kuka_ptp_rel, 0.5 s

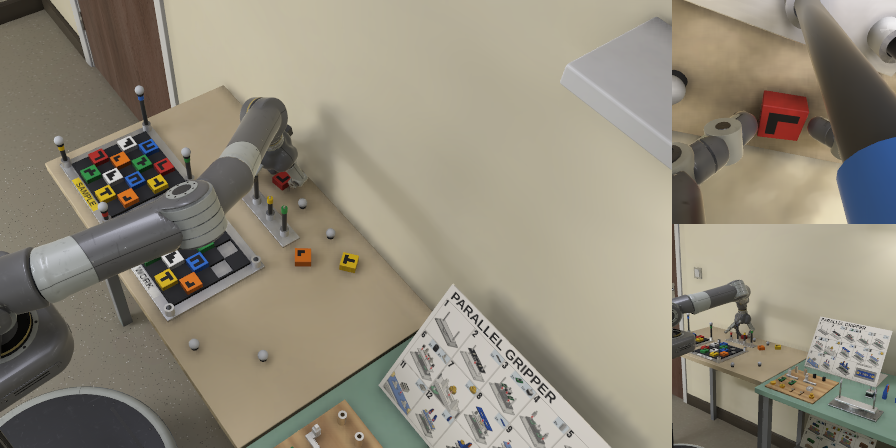R joints 26 76 64 71 -90 65 -79, 807 100 33, 26 10 -96, -22 97 5, 43, tips 0 -35 176, 30 125 157, 0 31 179, -30 125 157. Torso joints 755. Base. Camera 18 -880 1476, 43 43 -79, 75 -66 5

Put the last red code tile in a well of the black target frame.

PTP_REL {A1 0.03, A2 0.15, A3 -0.14, A4 0.14, A5 -0.07, A6 -0.28, A7 0.23}
GRIP(20.5)
SET_thumb({thumb_x 0.0, thumb_y -3.6, thumb_z 0.0})
SET_index({index_x 0.0, index_y -4.2, index_z 3.0})
SET_middle({middle_x 0.0, middle_y 0.5, middle_z -1.6})
SET_ring({ring_x 0.0, ring_y -4.4, ring_z 3.3})
